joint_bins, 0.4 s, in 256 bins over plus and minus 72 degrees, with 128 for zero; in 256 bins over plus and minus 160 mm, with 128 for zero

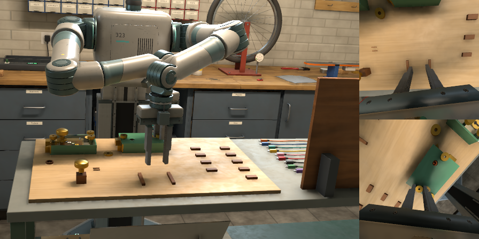R joints 78 9 -83 115 -99 99 168, 439 56 942, 0 0 -100, -89 -46 0, 24. L joints 100 7 -113 71 -73 73 -114, 693 -4 949, 0 0 -100, -11 99 0, 43. Torso joints 724. Base. Camera 2021 -291 1481, -93 24 -28, 23 97 7

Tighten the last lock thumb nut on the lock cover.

132 128 124 128 130 124 63 78 128 128 128 128 128 128 128 86 128 128 128 128
